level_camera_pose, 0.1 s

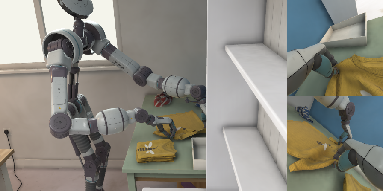R 100 871 1600, 31 95 6, 92 -31 23, 0, tips 23 53 153, 30 72 156, 5 61 154. L 348 870 1634, 0 100 0, -55 0 84, 0, tips 22 -47 154, 31 -65 155, 6 -62 154. Base. Camera 1685, -2 35 94, 100 7 0
R525718650531595506592469523000t500500500i500500500m500500500 L587717658500600500445500584000t500500500i500500500m500500500 B500500500

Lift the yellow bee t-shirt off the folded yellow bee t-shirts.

R525718649531595506592469523029t499477501i500515499m500519501 L587718657499600500445500584029t499516500i500480500m500480500
